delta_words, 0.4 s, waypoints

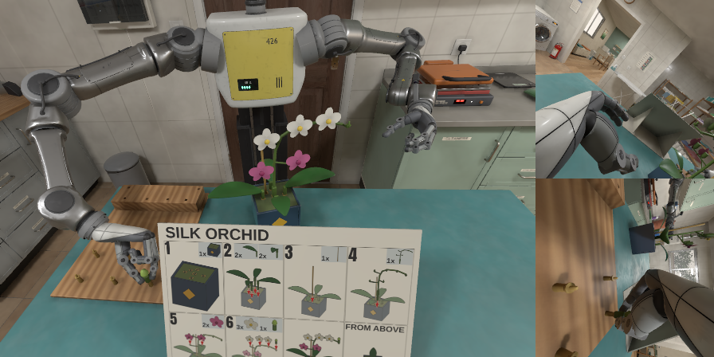R -306 546 335, 29 74 -61, 90 0 43, 1, tips 16 37 134, 18 60 135, 7 48 72, -11 44 64. L 339 392 633, -87 26 -42, -43 0 90, 61, tips 12 -12 134, 25 -90 135, 6 -89 135, -11 -44 71. Base. Camera 593, -3 63 78, 100 5 0

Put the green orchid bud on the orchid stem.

R up 7 away 1 close 1t501513496i502488496m500501496r500502497 L right 0 open 1t500500500i500500500m500500500r500500500 B500500500
